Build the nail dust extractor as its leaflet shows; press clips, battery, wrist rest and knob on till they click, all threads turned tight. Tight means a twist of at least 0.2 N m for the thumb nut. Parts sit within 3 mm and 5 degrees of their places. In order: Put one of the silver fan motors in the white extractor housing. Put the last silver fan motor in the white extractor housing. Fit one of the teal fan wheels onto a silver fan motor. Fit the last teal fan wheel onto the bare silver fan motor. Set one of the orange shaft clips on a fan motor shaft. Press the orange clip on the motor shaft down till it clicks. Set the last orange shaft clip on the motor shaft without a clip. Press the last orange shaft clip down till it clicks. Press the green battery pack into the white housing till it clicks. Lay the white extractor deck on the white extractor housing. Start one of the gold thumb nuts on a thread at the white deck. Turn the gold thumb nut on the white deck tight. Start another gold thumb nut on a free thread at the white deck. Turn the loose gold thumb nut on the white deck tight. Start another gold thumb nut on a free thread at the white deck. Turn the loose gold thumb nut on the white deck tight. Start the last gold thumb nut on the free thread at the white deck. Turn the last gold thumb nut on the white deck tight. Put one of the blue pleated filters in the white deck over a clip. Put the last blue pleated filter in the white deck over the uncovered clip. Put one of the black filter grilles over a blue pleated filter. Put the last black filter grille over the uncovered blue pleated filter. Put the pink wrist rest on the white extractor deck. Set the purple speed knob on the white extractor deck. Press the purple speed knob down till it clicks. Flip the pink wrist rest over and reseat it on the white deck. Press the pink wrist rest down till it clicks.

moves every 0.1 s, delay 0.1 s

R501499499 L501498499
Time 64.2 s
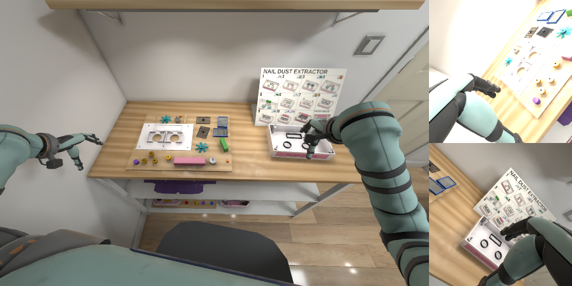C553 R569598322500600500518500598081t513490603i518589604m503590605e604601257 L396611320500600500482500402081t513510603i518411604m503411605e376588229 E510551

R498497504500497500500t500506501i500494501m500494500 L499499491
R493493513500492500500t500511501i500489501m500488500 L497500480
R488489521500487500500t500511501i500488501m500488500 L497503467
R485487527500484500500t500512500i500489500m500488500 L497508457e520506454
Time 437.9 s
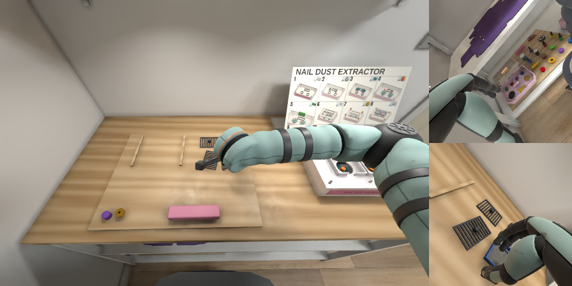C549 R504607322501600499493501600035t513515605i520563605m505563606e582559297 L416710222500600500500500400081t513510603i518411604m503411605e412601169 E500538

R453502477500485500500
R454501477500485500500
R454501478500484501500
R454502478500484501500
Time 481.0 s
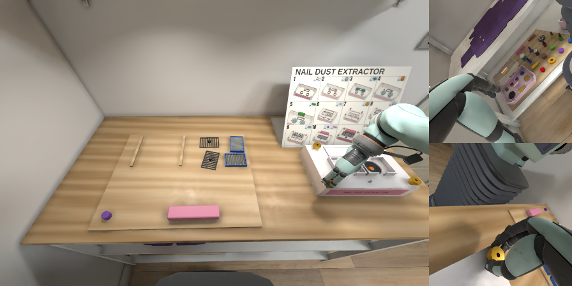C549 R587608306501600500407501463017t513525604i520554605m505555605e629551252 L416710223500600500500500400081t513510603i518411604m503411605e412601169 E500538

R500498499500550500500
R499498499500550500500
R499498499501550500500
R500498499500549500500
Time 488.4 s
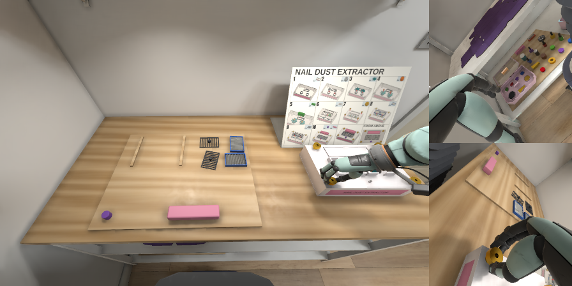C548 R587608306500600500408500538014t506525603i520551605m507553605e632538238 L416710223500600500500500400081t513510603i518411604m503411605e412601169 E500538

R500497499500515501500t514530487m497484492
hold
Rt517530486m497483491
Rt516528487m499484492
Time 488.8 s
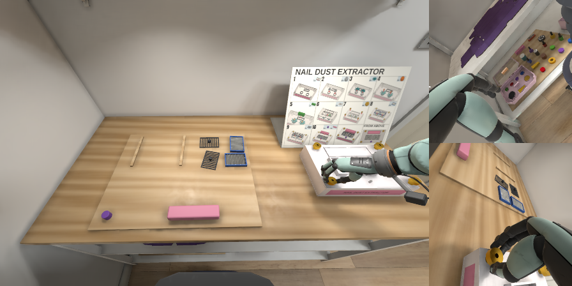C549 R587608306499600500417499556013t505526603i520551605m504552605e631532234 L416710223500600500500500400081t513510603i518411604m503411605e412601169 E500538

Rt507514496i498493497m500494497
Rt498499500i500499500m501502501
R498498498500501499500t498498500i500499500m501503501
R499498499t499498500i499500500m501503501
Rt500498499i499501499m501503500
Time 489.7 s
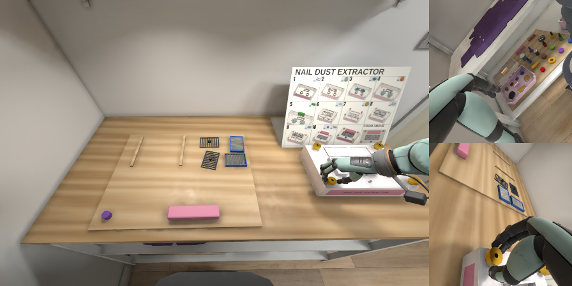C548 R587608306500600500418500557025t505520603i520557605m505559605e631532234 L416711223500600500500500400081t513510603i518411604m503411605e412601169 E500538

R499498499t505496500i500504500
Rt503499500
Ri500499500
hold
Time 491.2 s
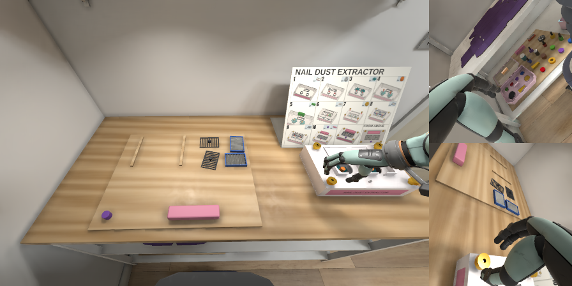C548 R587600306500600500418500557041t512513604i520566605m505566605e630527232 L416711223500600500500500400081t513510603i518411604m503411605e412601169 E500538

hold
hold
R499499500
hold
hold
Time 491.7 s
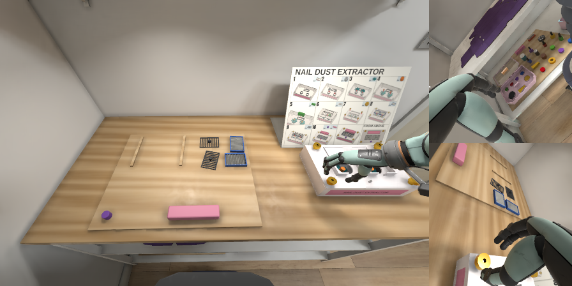C548 R587600306500600500418500557041t512513604i520566605m505566605e630527233 L416711223500600500500500400081t513510603i518411604m503411605e412601169 E500538

hold
Rt500499500i499501500m500499500
Rt500494501i498508501m499490496
Rt500486501i495516501m499476480
Rt501480500i495520499m500473465
Rt501482498i495515497m501482467
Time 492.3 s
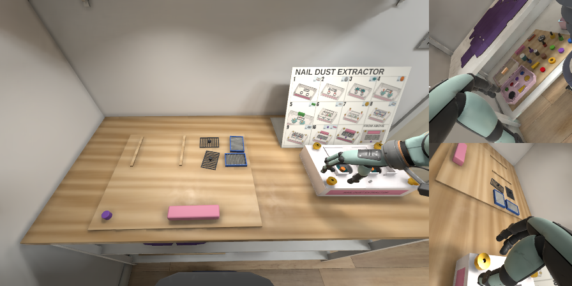C548 R587600306500600500418500557047t512504605i517578607m504548594e630527233 L416711223500600500500500400081t513510603i518411604m503411605e412601169 E500538

Rm501493479
hold
Rm500499495
Rm500500496
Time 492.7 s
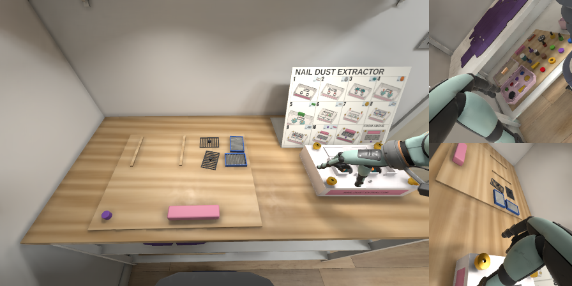C548 R587600306500600500418500557060t513490603i513588604m505536566e630527233 L416711223500600500500500400081t513510603i518411604m503411605e412601169 E500538

hold
hold
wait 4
R491497506500498500500t500506501i500498500
R482497513500495500500t500509501i500495501
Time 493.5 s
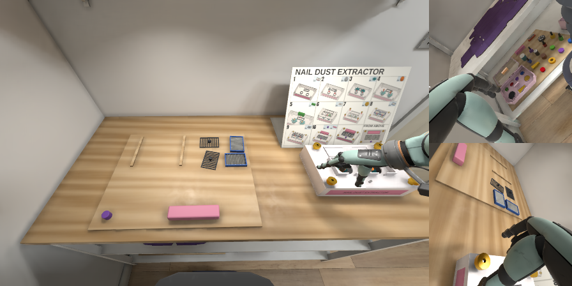C548 R587600306500600500418500557060t513489603i513588604m505536562e630527233 L416711223500600500500500400081t513510603i518411604m503411605e412601169 E500538

R473500520500493500500i500495501
R467504525501492500500i499497500e500540535
R463506528501491500500i499500499
R461507529501491500500
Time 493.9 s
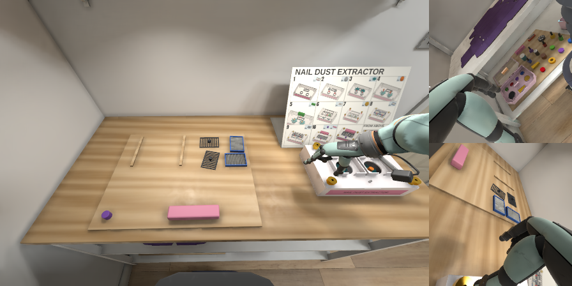C549 R576601315500600500413500549047t513498604i513579607m505536562e631542243 L416710223500600500500500400081t513510603i518411604m503411605e412601169 E500538

R460508529501491500500i500503498
R460508529501490500500i500503498
R460507529500490500500i500504498
R460507529501491500500t500509501i501500500m500500499
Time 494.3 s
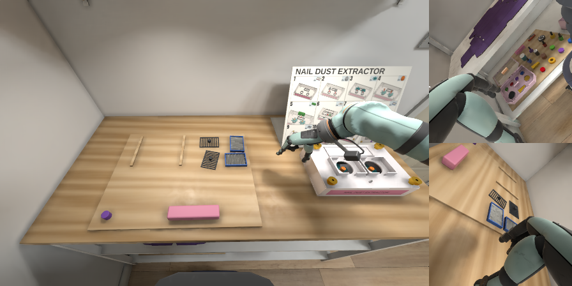C549 R559605328500600500406500535046t513498604i513577607m505536562e623557263 L416710223500600500500500400081t513510603i518411604m503411605e412601169 E500538

R461508529501491500500t500500501i500506498m500501500
R461508529501491500500t500499500i500504498
R462508528501491500500i500504498m500500501
R463508528501491500500i500503498
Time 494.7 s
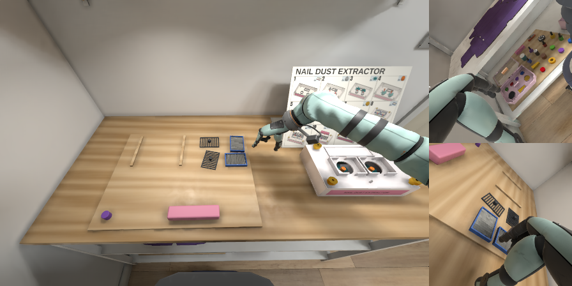C549 R542609341500600499402500521045t513500605i513578607m505537562e608565280 L416710222500600500500500400081t513510603i518411604m503411605e412601168 E500538

R466508525501492500500
R471506522501493501500i500503498
R478504517501495501500t500505501m500500499
R485503512501496500500t500518501i500490501m500500498
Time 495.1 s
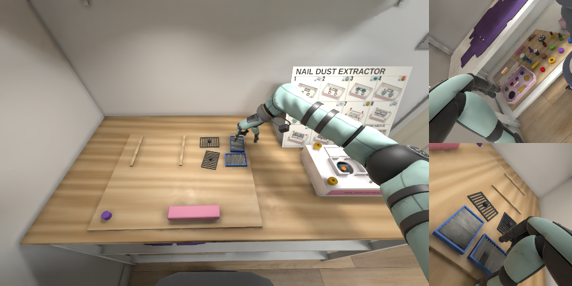C549 R527613352500600499400500509046t513499604i513577607m505536563e589568292 L416710222500600500500500400081t513510603i518411604m503411605e412600168 E500538

R493501506t501530498i501476500m500500497
Rt502531495i502473498m500500497
Rt500485499i500515497m500500501
R501499499i499524498
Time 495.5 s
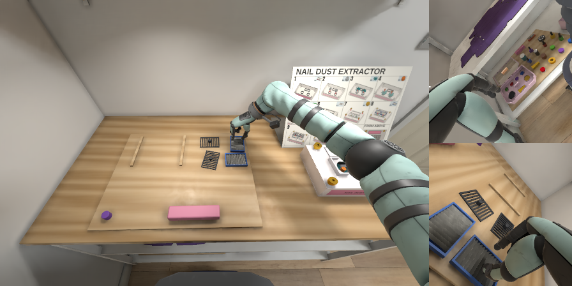C549 R522614356500600499400500505008t514524604i514554608m505537560e582568295 L416710222500600500500500400081t513510603i518411604m503411605e412600168 E500538

Ri499524498
Ri499513497m500500501
hold
R501498499
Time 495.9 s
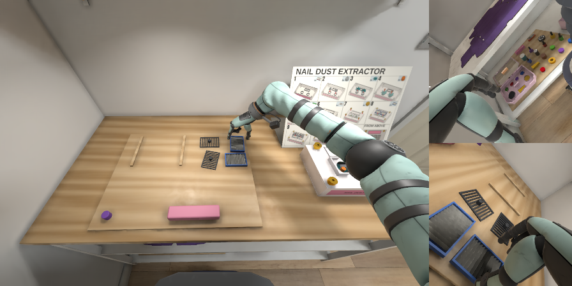C549 R522614356500600500400500505043t513500605i513575607m505536562e582569295 L416710222500600500500500400081t513510603i518411604m503411605e412600168 E500538

hold
R501499499i500501500
hold
hold
R501502499
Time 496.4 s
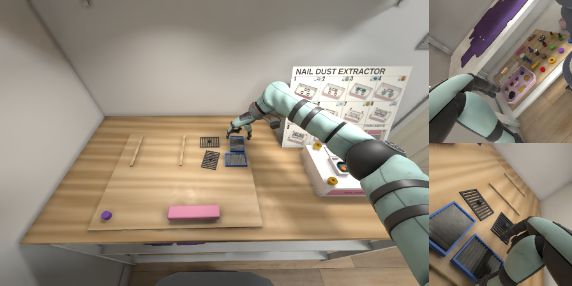C549 R523614356500600500400500505047t513498604i513580605m505536562e582569295 L416710222500600500500500400081t513510603i518411604m503411605e412600168 E500538

R501507499
R500510499
R501511499
R501510499
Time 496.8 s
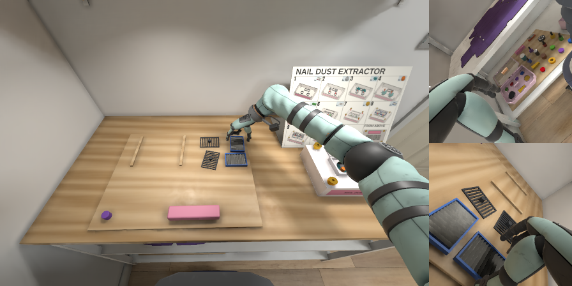C549 R523617356500600500400500505047t513498604i513580605m505536562e581570295 L416710222500600500500500400081t513510603i518411604m503411605e412600168 E500538

R500508499
R500506499
R500504499
hold
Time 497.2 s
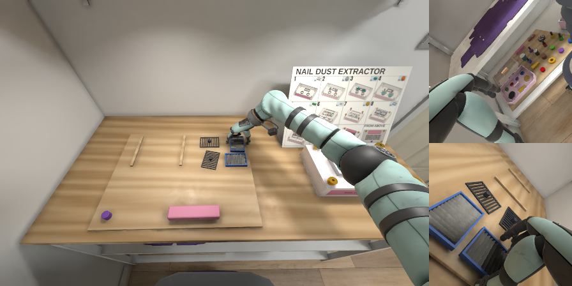C549 R523622356500600500400500505047t513498604i513580605m505536562e580573294 L416710222500600500500500400081t513510603i518411604m503411605e412600168 E500538

R501499499
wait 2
Rt500503500i500498500
Rt500505500i500496500
Ri500496500
Rt500505500i500496500
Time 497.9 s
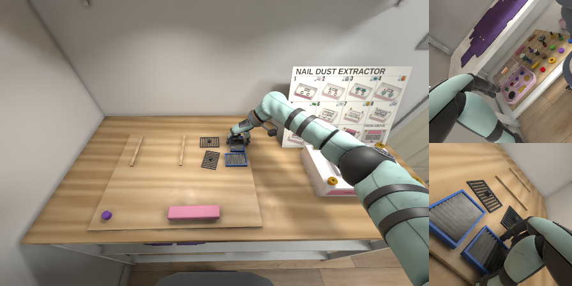C549 R523622356500600500400500505044t513501604i513578605m505536562e580573294 L416710222500600500500500400081t513510603i518411604m503411605e412600168 E500538

Rt500505500i500496500
Ri500496500
Rt500504500i500496500
Rt500504500i500496500
Rt500504500i500495500
Rt500510500i501489500m500500498
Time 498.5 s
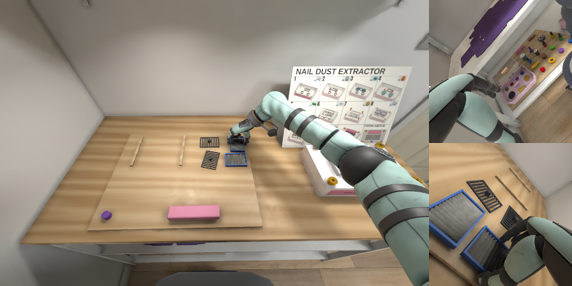C549 R523622356500600500400500505035t513507604i513573605m505536562e580573294 L416710222500600500500500400081t513510603i518411604m503411605e412600168 E500538

R500497499t500516499i501483499m500500497
R503489498t501516499
R507480497501501500500t501518498i501483498m500500497e512489499
R518474493500506500500m500500497e526485494
R530472489500512501500
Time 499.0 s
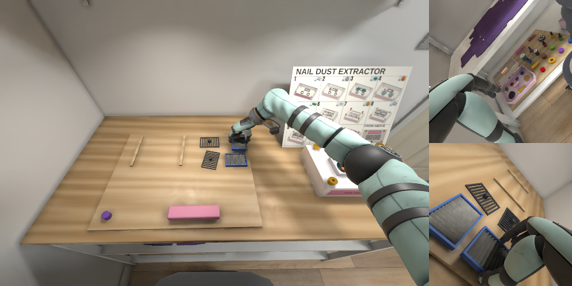C549 R524618356500600500400500506033t513508605i513571606m505536559e583571294 L416710222500600500500500400081t513510603i518411604m503411605e412600168 E500538

R538476486500516501500t501517498m500500497
R543481485499518500500
R546485484499519500500
R546488484500518500500m500500498
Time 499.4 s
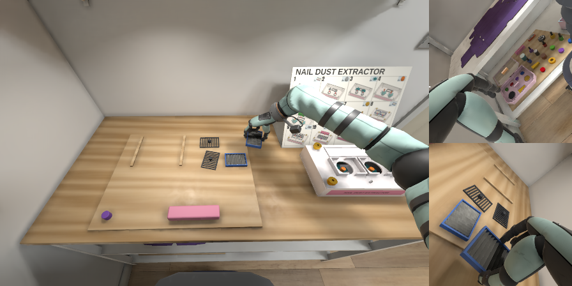C549 R539608350500600500404500528033t513508605i513571605m505537555e602565285 L416710222500600500500500400081t513510603i518411604m503411605e412601169 E500538

R546489484500518500500
R546489484499518500500
R546488484499518500500m500501499
R546489484500518500500
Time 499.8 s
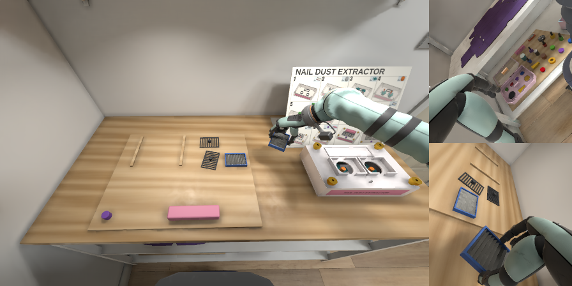C549 R560604344500600500416500554033t513508605i513571605m505537554e618558271 L416710223500600500500500400081t513510603i518411604m503411605e412601169 E500538

R546489484500518500500
R546489484499518500500
R546488484499519500500
R546488484500519500500
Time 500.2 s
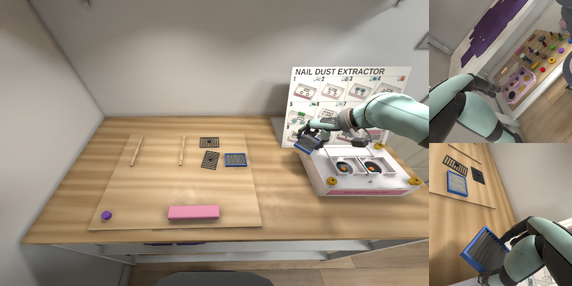C549 R580600337500600500434500575034t513508605i513571605m505538553e628549255 L416710223500600500500500400081t513510603i518411604m503411605e412601169 E500538

R545489484500518500500
R545489484499518500500
R545489484499518499500
R546489484500518499500
